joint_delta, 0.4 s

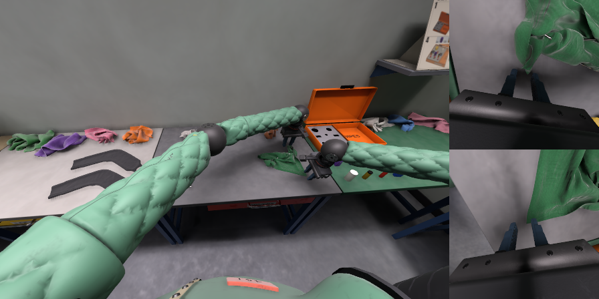R joints 84 85 -108 129 65 -65 -40, 547 -465 832, 18 1 -98, 98 0 18, 30. L joints 74 -22 -88 46 74 -85 -112, 772 -446 834, 0 0 -100, 0 100 0, 30. Torso joints 679. Base. Head -5 44. Camera 144 -17 1441, 71 -6 -70, -9 -100 -1

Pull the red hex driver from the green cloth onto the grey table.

R515514522504531476477511 L514522513543504478516509 B500500500
